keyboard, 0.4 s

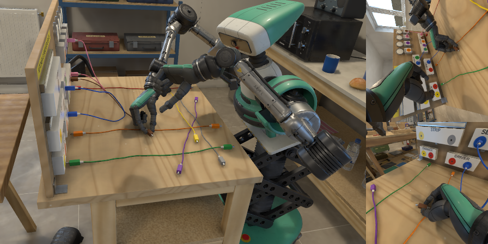R -66 555 902, 30 83 -47, -85 1 -53, 1, tips 16 35 125, 16 58 125, 7 44 73, -10 40 65, -21 39 59. L -31 389 767, -58 71 -40, 57 0 -82, 18, tips 16 -24 125, 15 -70 125, 6 -43 74, -10 -40 66, -21 -39 60. Base. Camera 569, 4 50 87, 100 -9 0

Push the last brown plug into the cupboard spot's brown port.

R> r2 z5 thumb 1 -11 3 index -2 9 2 middle 0 0 1 ring 0 0 1 little 0 0 1
